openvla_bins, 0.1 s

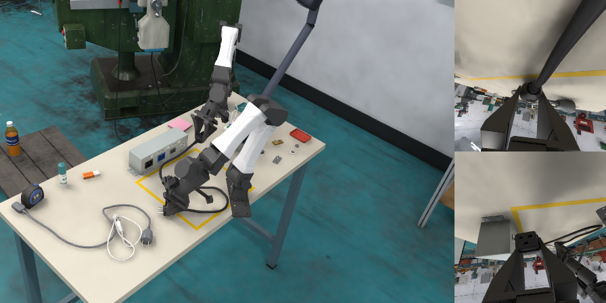R -105 -52 1868, -48 88 1, 82 45 -35, 32. L -198 197 1616, -78 55 31, 18 66 -73, 36. Camera 2039, 13 -78 -61

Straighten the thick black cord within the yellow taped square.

126 132 124 133 124 122 94 131 125 128 130 121 121 105
